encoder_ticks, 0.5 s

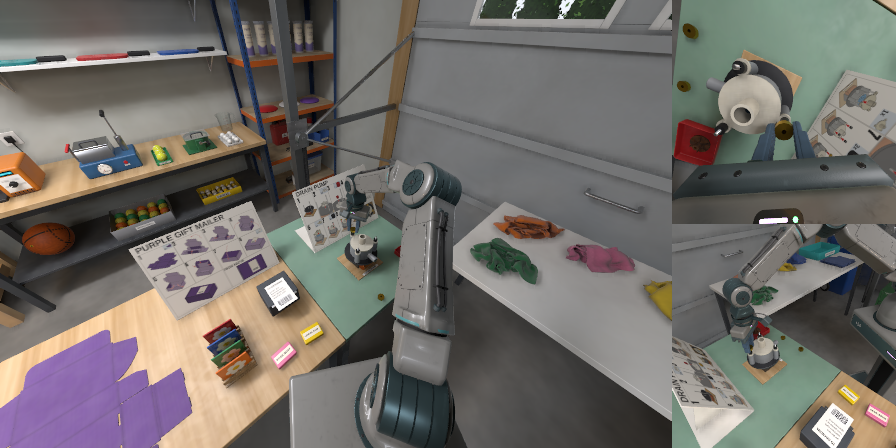R joints 28 54 37 80 -35 57 -130, 664 -62 163, 0 0 -100, 54 84 1, 24. Torso joints 604. Base. Camera 5 135 822, 72 -13 -68, -18 -98 0
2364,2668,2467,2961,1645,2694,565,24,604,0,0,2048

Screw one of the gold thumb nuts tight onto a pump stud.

2362,2673,2464,2962,1642,2687,567,0,604,0,0,2048
